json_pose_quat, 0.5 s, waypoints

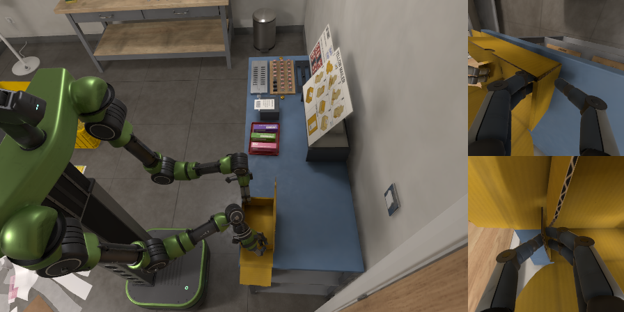R 617 -49 856, 48 1 -88, -6 100 -2, 0, tips 0 -7 144, 12 6 145, -12 8 146. L 541 179 857, 11 -52 -85, -4 85 -53, 24, tips 0 22 145, 12 -16 145, -12 -21 147. Base. Camera 620 -424 2155, -10 54 -83, 100 4 -9
{"right": {"position": [0.617, -0.049, 0.856], "rotation": [0.249, -0.032, 0.968, -0.001], "gripper": 0.000, "thumb": [0.000, -0.007, 0.144], "index": [0.012, 0.006, 0.145], "middle": [-0.012, 0.008, 0.146]}, "left": {"position": [0.541, 0.179, 0.857], "rotation": [0.046, -0.033, 0.960, -0.274], "gripper": 0.024, "thumb": [0.000, 0.022, 0.145], "index": [0.012, -0.016, 0.145], "middle": [-0.012, -0.021, 0.147]}, "base": [0.000, 0.000, 0.000]}

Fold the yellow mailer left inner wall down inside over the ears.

{"right": {"position": [0.619, -0.025, 0.854], "rotation": [0.238, 0.226, 0.942, -0.076], "thumb": [0.000, 0.017, 0.130], "index": [0.012, -0.014, 0.135], "middle": [-0.012, -0.016, 0.133]}, "left": {"rotation": [0.045, -0.040, 0.960, -0.274], "gripper": 0.026, "index": [0.012, -0.021, 0.146], "middle": [-0.012, -0.021, 0.146]}}
